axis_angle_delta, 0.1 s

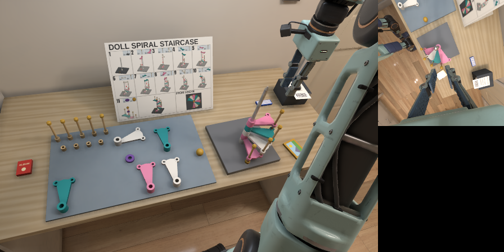R 389 -424 313, 0 0 -100, 94 -34 1, 29. Base. Camera 62 152 770, 52 -37 -77, -47 -88 10

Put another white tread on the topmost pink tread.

position: 2.0 4.5 2.7; rotation: 0.01 0.06 1.00 8.5; gripper: 4.2
base: 0.0 0.0 0.0
